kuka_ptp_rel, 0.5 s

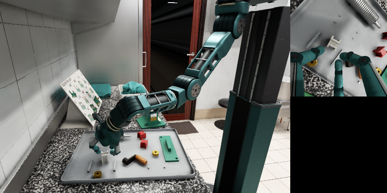R joints -27 41 52 -37 -65 -159, 614 142 926, 3 -42 -91, -100 -7 0, 29, tips 0 -45 153, 10 6 152, -10 6 153. Torso joints 756. Base. Camera 590 752 1358, -17 -93 -33, -98 18 1

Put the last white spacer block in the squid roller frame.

PTP_REL {A1 1.26, A2 -0.14, A3 -3.26, A4 -0.50, A5 3.46, A6 1.23}
GRIP(27.9)
